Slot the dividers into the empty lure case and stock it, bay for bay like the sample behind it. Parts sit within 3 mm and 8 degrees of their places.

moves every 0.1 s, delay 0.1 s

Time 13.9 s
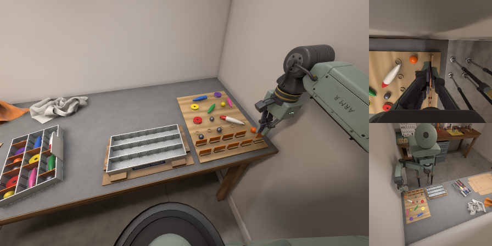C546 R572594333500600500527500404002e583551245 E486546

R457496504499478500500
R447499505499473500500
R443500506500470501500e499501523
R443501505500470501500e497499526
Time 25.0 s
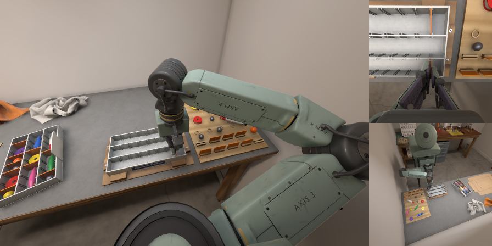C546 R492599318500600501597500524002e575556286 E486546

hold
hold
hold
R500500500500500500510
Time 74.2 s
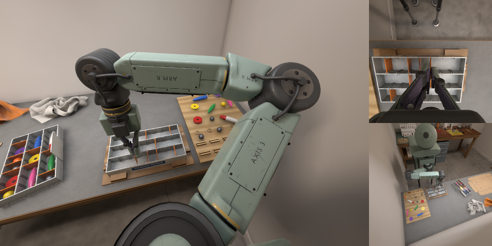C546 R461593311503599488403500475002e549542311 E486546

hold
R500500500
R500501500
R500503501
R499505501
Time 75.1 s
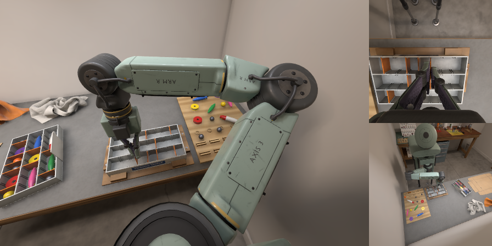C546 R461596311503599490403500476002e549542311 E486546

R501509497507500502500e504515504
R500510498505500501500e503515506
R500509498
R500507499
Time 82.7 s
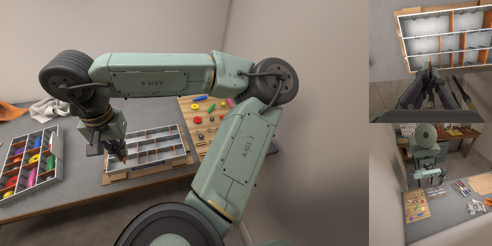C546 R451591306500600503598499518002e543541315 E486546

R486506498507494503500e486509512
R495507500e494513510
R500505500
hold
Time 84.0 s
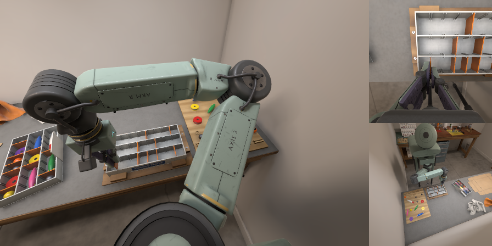C546 R446596305498600508597500525002e534545323 E486546

R499510502495500499500
R500509501
R500507500
R500504500
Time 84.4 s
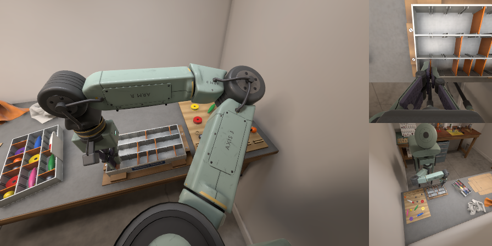C546 R446600306500600500597500524002e534549324 E486546

hold
hold
R500500500500500500510
hold
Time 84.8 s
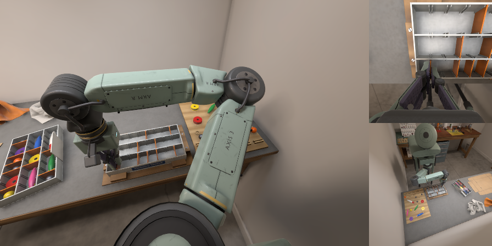C546 R446601306500600500597500524002e534550324 E486546

hold
hold
hold
hold
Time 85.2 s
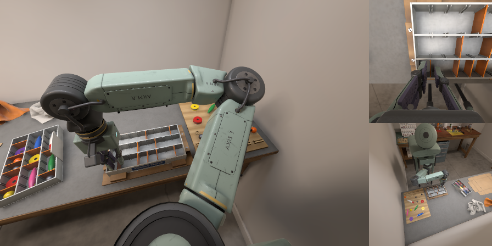C546 R446601306500600500597500524016e534550324 E486546

R501493502500500500538
R504487506500502500500
R514486516500505500500
R524490528500508500500
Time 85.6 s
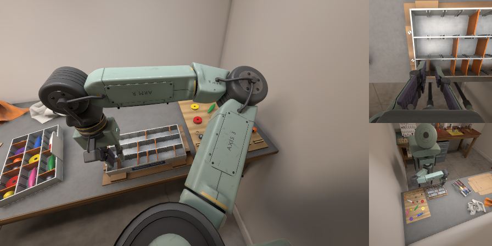C546 R447597308500600500597500522023e535549324 E486546

R532495538500510500500
R538499544500512500500
R540501546500513499500e531509480
R540501547500514499500e528492474
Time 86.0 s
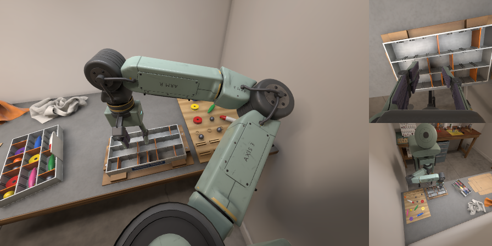C546 R462595324499600500600501506054e548553317 E486546

R540500548501514499500e524488474
R540499547501513500500e518497481
R540500547501513500500
R541500548501513499500
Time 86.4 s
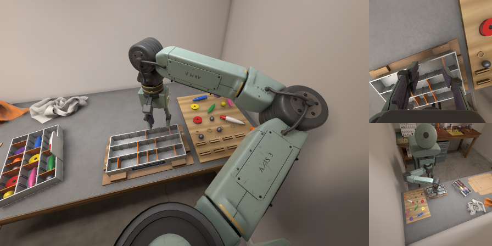C546 R479595345499600499599500486054e559552308 E486546

R540500547501513499500
R540501548501514499500
R540501548501514499500
R539501546501513500500
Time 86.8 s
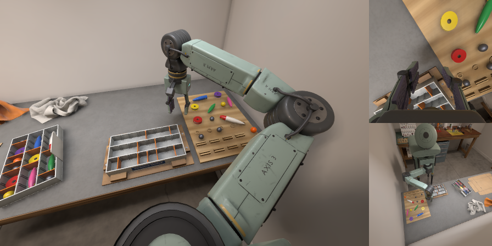C546 R497595365500600499594500466054e561554305 E486546

R536506543501512500500
R532511539501511499500
R521511527501507499500
R511507515501504499500
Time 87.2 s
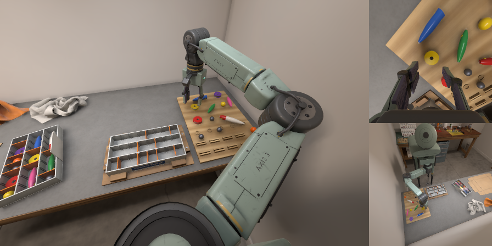C546 R512598383500600499587500451054e559556308 E486546

R503503506
hold
hold
hold
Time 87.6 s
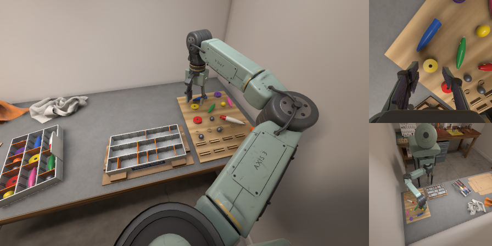C546 R513600385500600500586500449054e559557309 E486546

R500509500
R499517500
R499517500
R500510501
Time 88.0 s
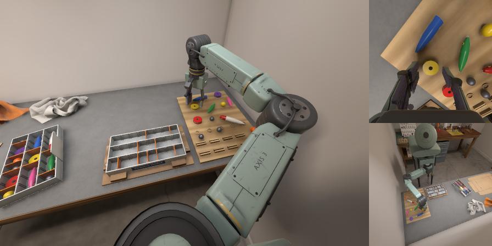C546 R513604385500600500586499449054e559558309 E486546

R500505500
hold
hold
R500500500500500500480
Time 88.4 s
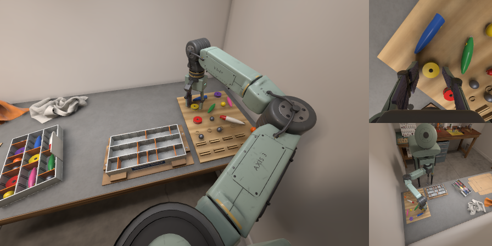C546 R513606385500600500586500449054e560560309 E486546

hold
hold
hold
hold
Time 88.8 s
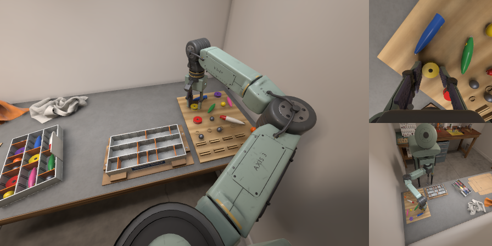C546 R513606385500600500586500449039e560560309 E486546

hold
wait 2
R500493500
R500485499
R497476496500501500500
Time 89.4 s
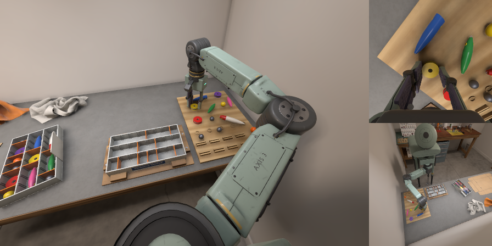C546 R513605385500600500586500449038e560559309 E486546

R493472492500503500500
R485479480500508500500
R476491467500512500500
R469498458500516500500
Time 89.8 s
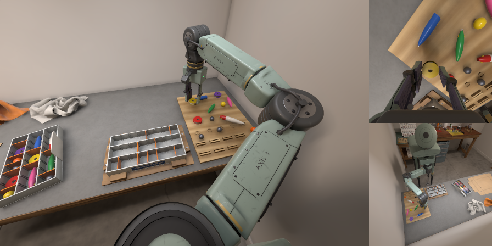C546 R510595381500600500583500444038e559554308 E486546

R466500454499517501500
R465500453499518501500
R464500452499518501500
R465500452499518501500e499483492
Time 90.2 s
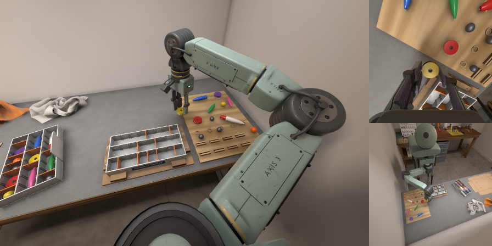C546 R495595361501600501567500425038e562550302 E486546

R464500452499518501500
R464500452499518500500e493487501
R465501453499518500500e492498509
R469501458499516501500e490499510
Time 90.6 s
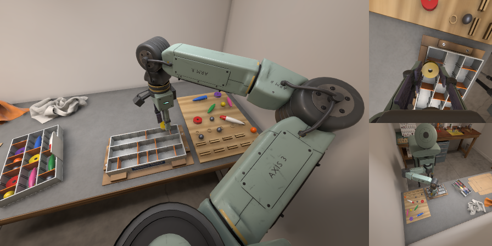C546 R480595341501600501544500410038e560543301 E486546

R473501464499513501500e490505514
R482502477499509501500e492508513
R491506489
R497507496
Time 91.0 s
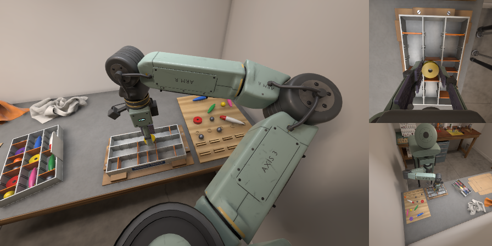C546 R469595326501600500526500403038e557544306 E486546

R499507499
hold
R500502500
hold
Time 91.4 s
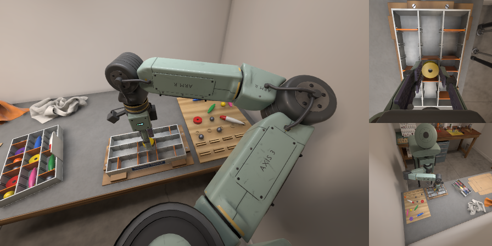C546 R468598325500600500525500403038e557545306 E486546

hold
R500502500500501500500
R500505500
R500505500
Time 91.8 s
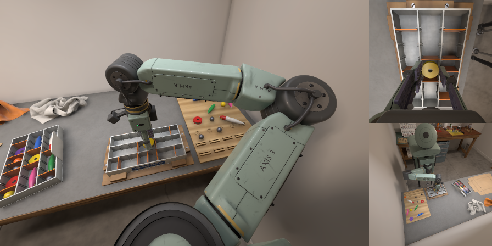C546 R468599325500600500525500403038e557546306 E486546

R499504500
R497503499
R495501499
R495500499
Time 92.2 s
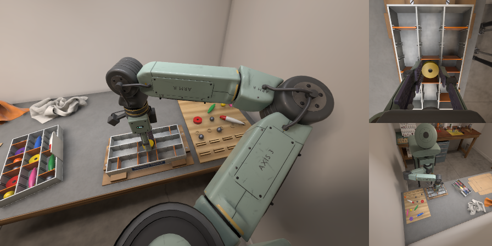C546 R467601324500600500525500403038e556546307 E486546

R495500499
hold
hold
hold
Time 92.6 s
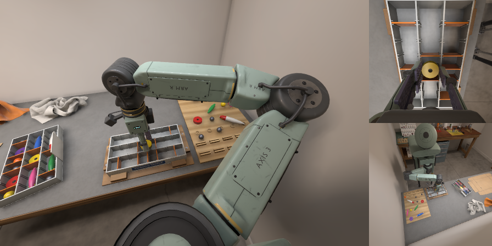C546 R466601324500600500525500403038e555545308 E486546

R500500500500500500510
hold
hold
hold
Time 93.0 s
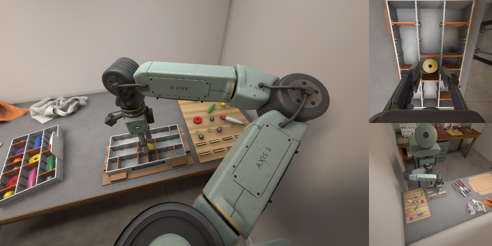C546 R466601324500600500524500403048e555545308 E486546

hold
hold
R502493501500499500475
R506487505501497500500
R518487514501492500500
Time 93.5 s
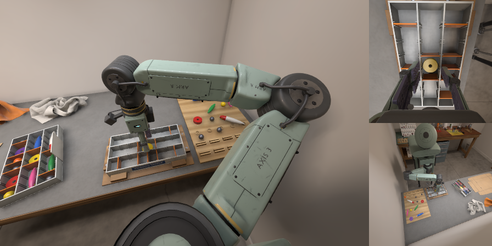C546 R467599324500600500526500403047e555545308 E486546

R530491523500486500500
R541496532500481500500
R546499536500478500500e521515482
R549500538500477499500e519507479
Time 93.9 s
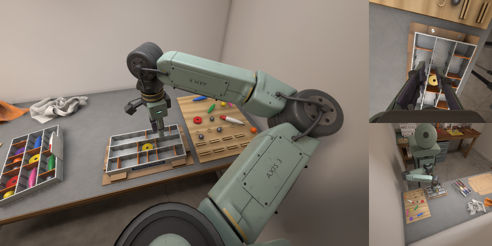C546 R481595335499600500547501412024e562551303 E486546

R551500539500476499500e515499479
R550500539500476499500e512499483
R549500539501476500500e508502489
R549501538501476500500e505498491
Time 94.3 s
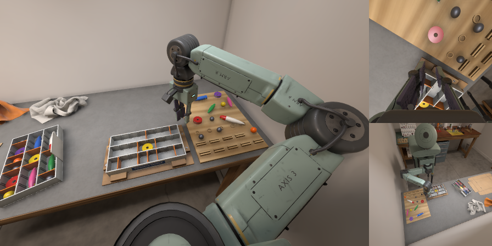C546 R502595352500600499575500434024e569553295 E486546

R549502538501477499500e503499495
R546505536501478499500e502506500
R541511533501480499500
R527511522501487499500
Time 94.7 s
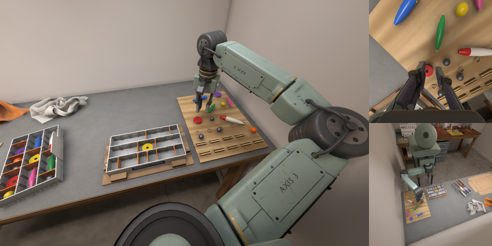C546 R523597368499600499593501462024e571554293 E486546

R514507512501493499500
R505503505501497499500
hold
R500500501
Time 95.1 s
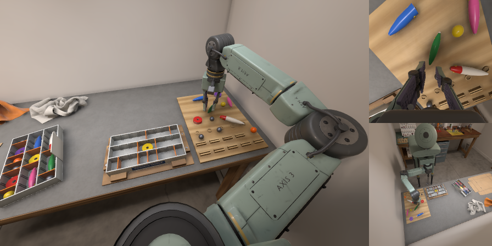C546 R529600373500600500596500472024e571557295 E486546

hold
R500502500
R499511500
R499520500
R500519500
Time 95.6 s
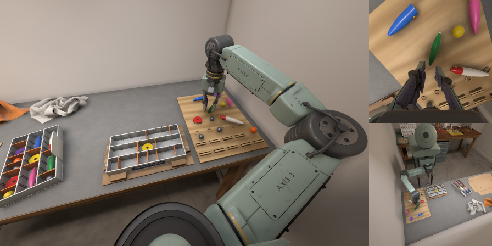C546 R529602373500600500596500472024e571558295 E486546

R500514500
R500507500
hold
hold
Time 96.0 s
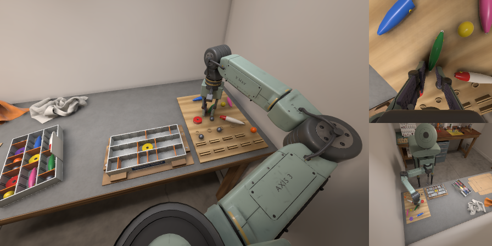C546 R529608373500600500596500472024e572561295 E486546

R500499500500499500483
hold
hold
hold
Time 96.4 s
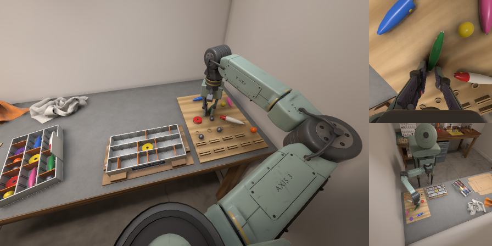C546 R529608373500600500596500472016e572561295 E486546

hold
hold
R500500500500500500497
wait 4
R500492500
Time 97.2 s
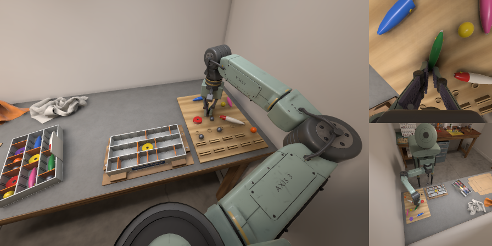C546 R529608373500600500596500472009e572561295 E486546

R499483499
R496473497500502500500
R490468494500504500500
R476474486500508500500
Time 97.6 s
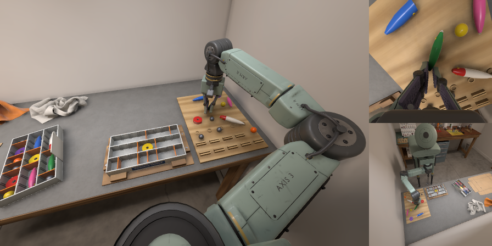C546 R528601372500600500596500471009e571558295 E486546

R462486478500513500500
R452494473500516500500
R448498470500518500500
R446500468500519500500
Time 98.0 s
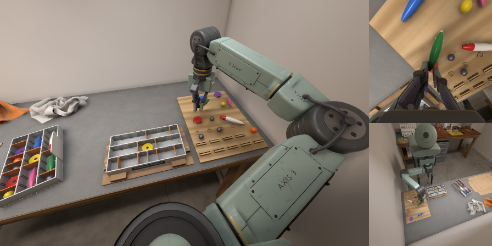C546 R513594364500600500589500455009e569552295 E486546

R445500469500519501500
R445500469500519501500
R446500469499518501500e481489517
R447500469499518503500e481498521
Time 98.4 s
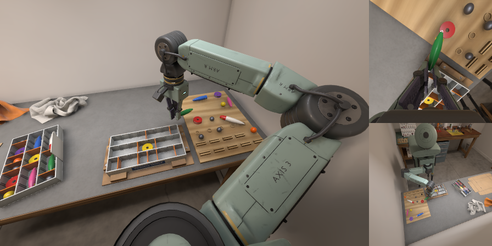C546 R490594350501600501573500432009e563545299 E486546

R448501470498518505500
R461503478497513509500
R472505484496509512500
R486507492497505510500
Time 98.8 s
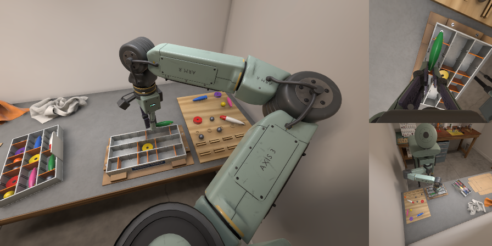C546 R469594338494600499554502416009e556544306 E486546

R495507498
R500504500
hold
hold
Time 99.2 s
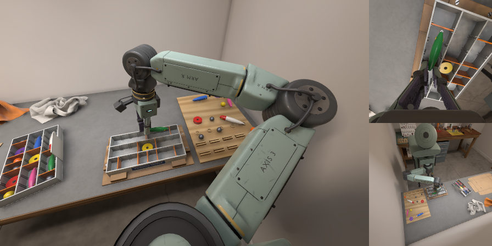C546 R465597336485599497550505414009e558547306 E486546

R500500501
hold
R500500500
R501501500499500503500
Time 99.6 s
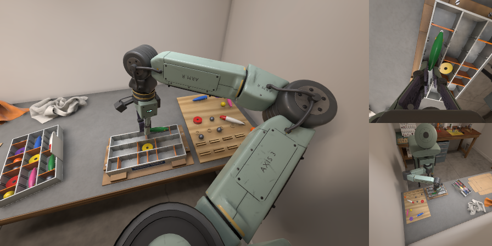C546 R465597336485599497550505414009e558548306 E486546

R502503501498500508500
R504505501497500512500
R505506501496500514500
R504506501496500514500
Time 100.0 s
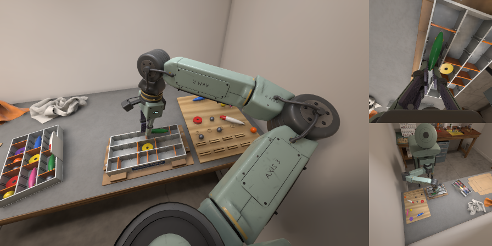C546 R466599336472596493549508414009e563554304 E486546

R504505501497500512500
R503503501498500509500
R502502501498500506500
hold
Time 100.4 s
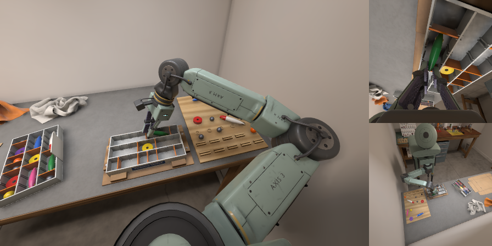C546 R468600337457589489548513413009e570567299 E486546

R500501500
R500501500500500500500
hold
hold
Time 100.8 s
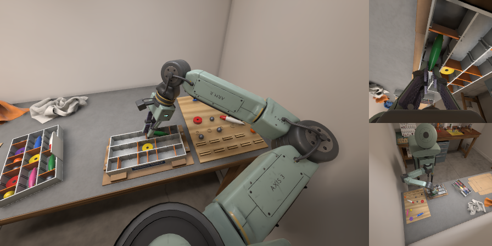C546 R468601337456589489548513413009e570569299 E486546

R500500500500500500504
hold
hold
hold
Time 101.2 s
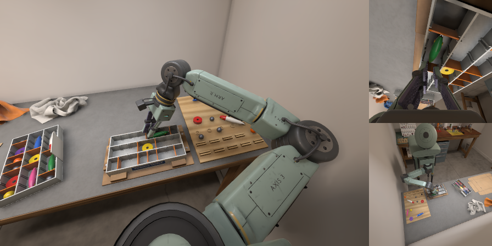C546 R468601337456589489548513413013e570569299 E486546

hold
hold
hold
R500493500501499497500
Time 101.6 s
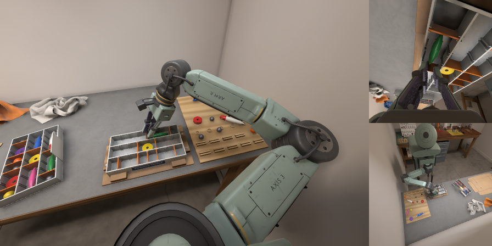C546 R468601337456589489548513413013e570569299 E486546

R502487502503499492511
R508487510505498485500
R516490520506497479500
R524495533506497477500
